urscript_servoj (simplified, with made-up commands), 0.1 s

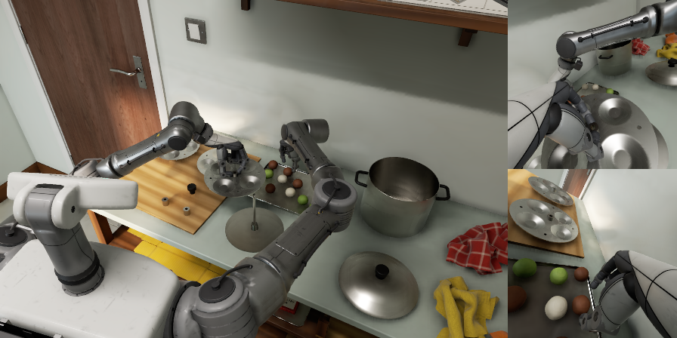R joints 77 42 -68 60 94 -52 -15, 847 -208 875, 0 0 -100, 73 69 0, 29, tips 13 19 134, 16 83 135, 7 47 80, -11 43 72. L joints 66 26 -40 106 69 -81 41, 609 -86 998, -24 -24 -94, -71 71 0, 4, tips 17 -36 122, 19 -64 124, 7 -48 68, -12 -47 60. Torso joints 628. Base. Camera -237 -385 1768, 74 21 -64, 27 -96 -1
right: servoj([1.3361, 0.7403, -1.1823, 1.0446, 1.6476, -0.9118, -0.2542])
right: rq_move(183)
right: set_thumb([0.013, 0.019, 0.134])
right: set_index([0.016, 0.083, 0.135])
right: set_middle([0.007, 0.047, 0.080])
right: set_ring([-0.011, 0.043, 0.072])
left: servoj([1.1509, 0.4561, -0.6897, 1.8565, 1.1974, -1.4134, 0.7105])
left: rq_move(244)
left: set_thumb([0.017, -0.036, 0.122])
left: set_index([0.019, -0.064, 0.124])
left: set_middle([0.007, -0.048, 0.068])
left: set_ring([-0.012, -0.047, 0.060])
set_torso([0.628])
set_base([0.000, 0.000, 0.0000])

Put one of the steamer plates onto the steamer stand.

right: set_index([0.017, 0.083, 0.135])
right: set_middle([0.007, 0.047, 0.081])
right: set_ring([-0.011, 0.044, 0.071])
left: servoj([1.1731, 0.3806, -0.7394, 1.8852, 1.1264, -1.4168, 0.8116])
left: rq_move(255)
left: set_thumb([0.018, -0.047, 0.118])
left: set_index([0.021, -0.052, 0.118])
set_base([0.000, 0.000, 0.0003])
